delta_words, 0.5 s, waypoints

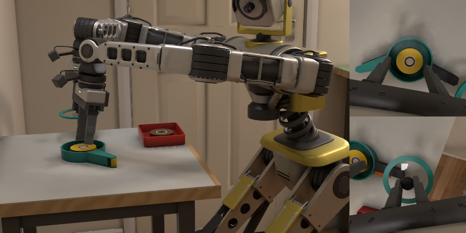R -263 356 1509, -14 98 -11, -63 0 77, 24. L -227 391 1356, -16 99 -6, -38 0 92, 71. Base. Camera 445, 0 25 97, 100 2 0

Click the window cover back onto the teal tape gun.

R right 26 near 126 tipaway 0 close 24 L right 99 up 37 near 63 B500500500
